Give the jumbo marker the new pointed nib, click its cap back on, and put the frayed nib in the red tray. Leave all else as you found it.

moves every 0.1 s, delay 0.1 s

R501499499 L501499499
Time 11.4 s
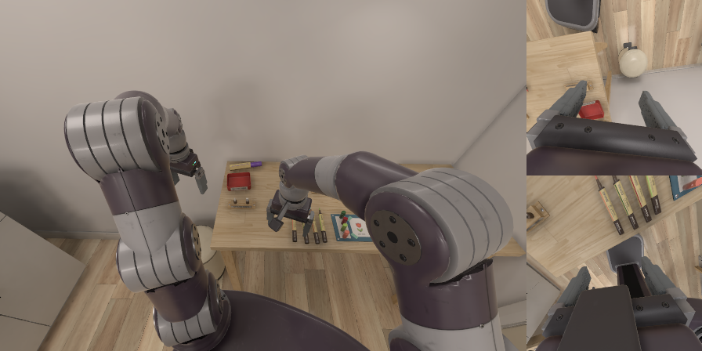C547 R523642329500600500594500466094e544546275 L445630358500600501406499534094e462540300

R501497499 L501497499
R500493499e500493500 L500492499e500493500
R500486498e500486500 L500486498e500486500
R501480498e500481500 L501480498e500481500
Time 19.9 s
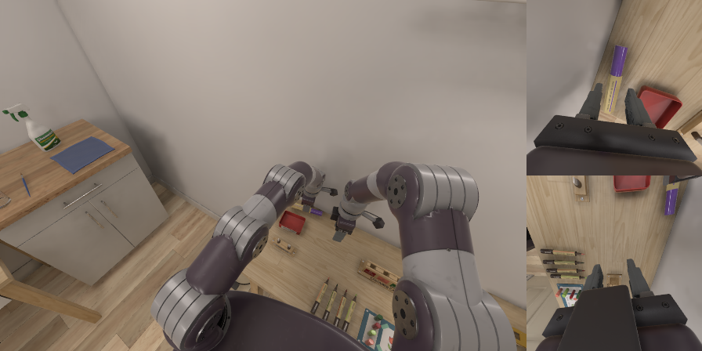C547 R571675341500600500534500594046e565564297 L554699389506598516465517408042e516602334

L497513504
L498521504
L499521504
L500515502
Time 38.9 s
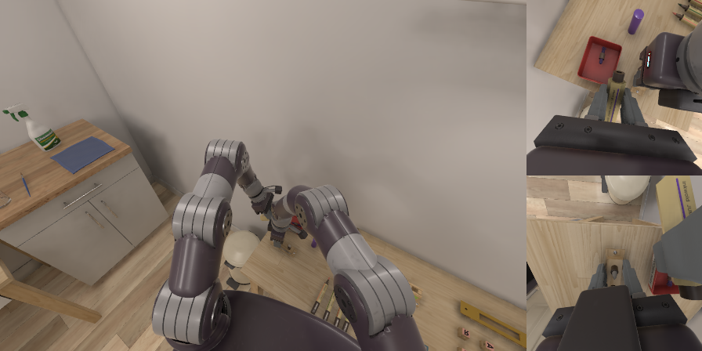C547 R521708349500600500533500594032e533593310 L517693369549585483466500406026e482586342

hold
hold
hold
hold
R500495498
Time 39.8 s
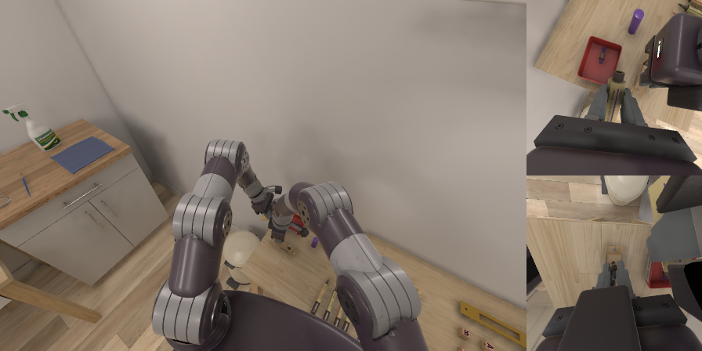C547 R521702349498600501533500594013e534589309 L517693369549585483466500406026e482586342

R512481501504500512500
R514483502505500515500
R516484501505500516500 L501499498
R517484501506500517500 L504499496499500499500
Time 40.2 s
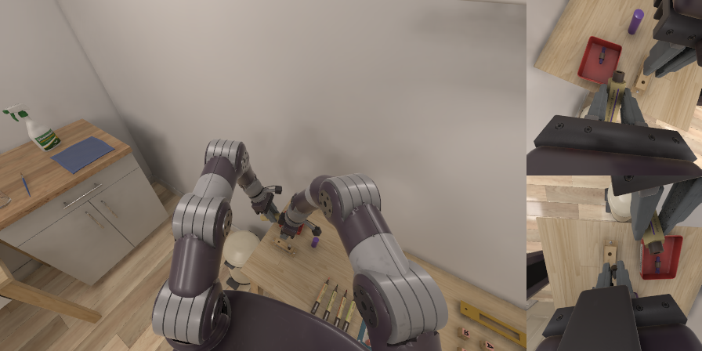C547 R526694350480598507534500594013e543581307 L517693369549585483466500406026e482586342

R517483502506500517500 L508498492499500497500
R517483503507500517500 L514498485498500493500
R516483502507499517500e531500496 L519497480497500490500
R517483502506499517500e530501498 L521497478496500489500
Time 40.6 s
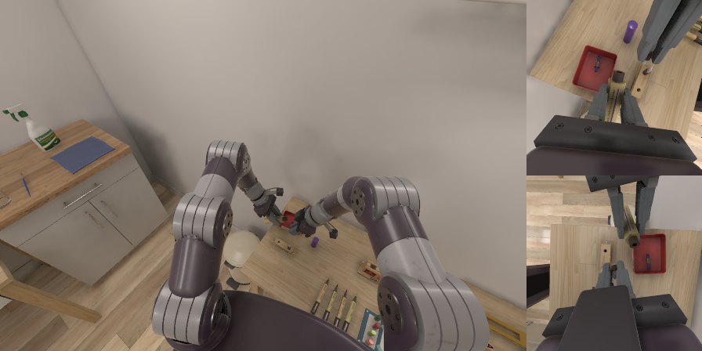C547 R533687351456588516534500594013e557578304 L521693365555581480466500406026e482587342

R516483503506500517500e529505498 L520497479496500490500e505506502
R512487503506500515500e524507499 L515498484497500492500e504505502
R508491502505500512500 L510498489498500495500e502505502
R502498501502500507500 L505498494499500497500e501503501
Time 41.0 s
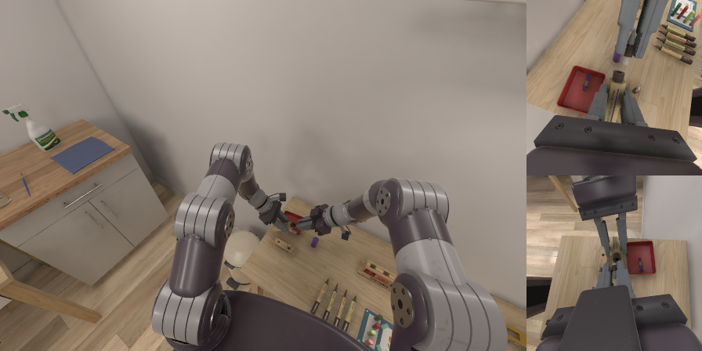C547 R539681352437574523534499594013e568578303 L529693358565572477466500406026e484589342

R498501501501500503500 Le500501501
R497501500 L499499499
hold
hold
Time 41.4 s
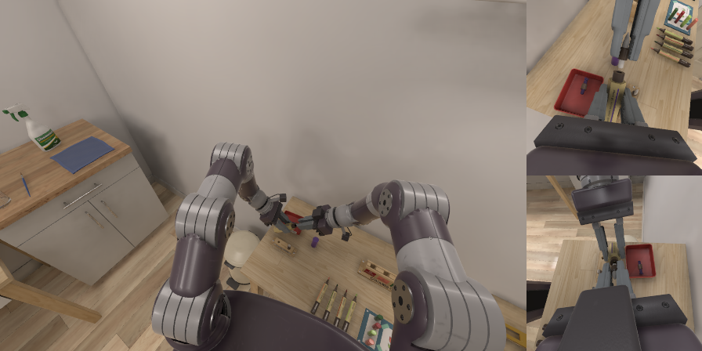C547 R539681353433570524534499594013e571581303 L530692357567571476466500406026e484589342

hold
R499501499
R498502500
R497503500
R496503500
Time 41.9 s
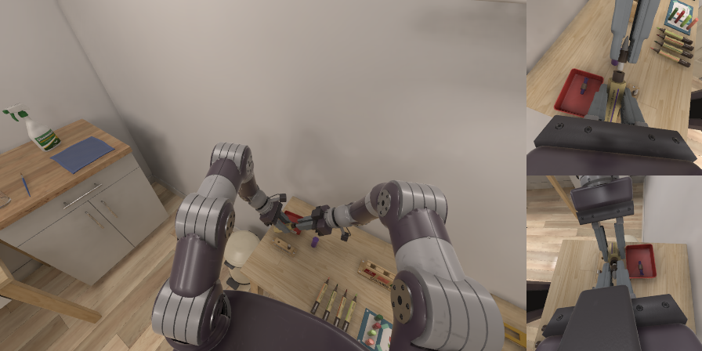C547 R539682353433571524534499594013e570581304 L529692357566571476466500406026e484589342

R496503500
R496504500
R497502500
hold
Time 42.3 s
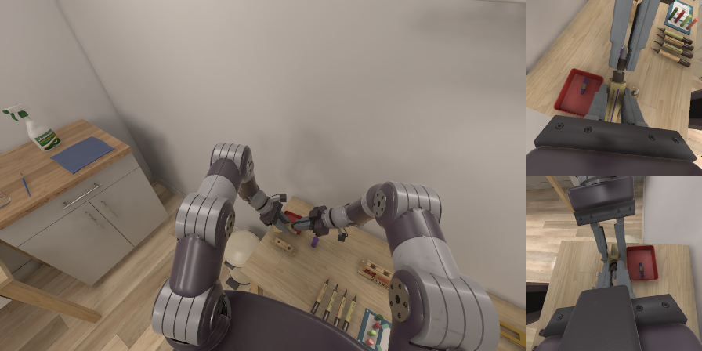C547 R537684354433571524534499594013e569583305 L529692357566571476466500406026e484589342

hold
hold
R498502500
R495505501
R494505501
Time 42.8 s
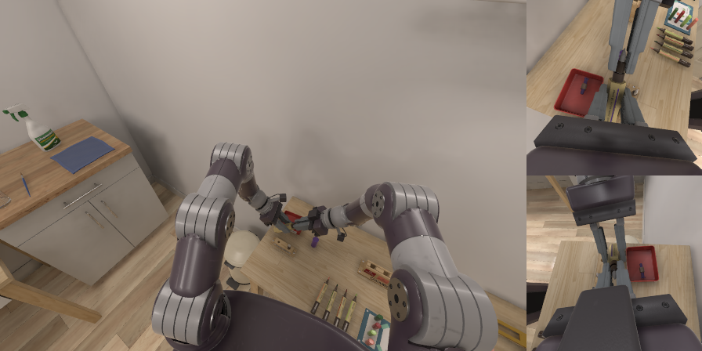C547 R536685354433571524534499594013e569584305 L529692357566571476466500406026e484589342

R494505501
R494505500
R495505500
R495505500
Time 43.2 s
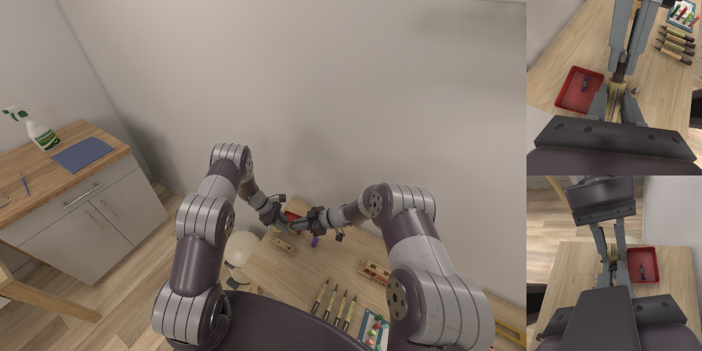C547 R535685354433571524534499594013e568585305 L528693357566572477467500406026e484589342

R496504500
R498501499
R501498498
R502497497
R503496497
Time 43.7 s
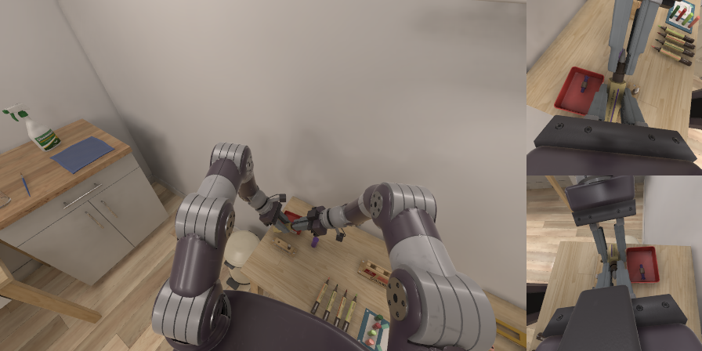C547 R536685354433571524534499594013e568584305 L529693357566571477467500406026e484589342

hold
hold
hold
R501498499500500500524
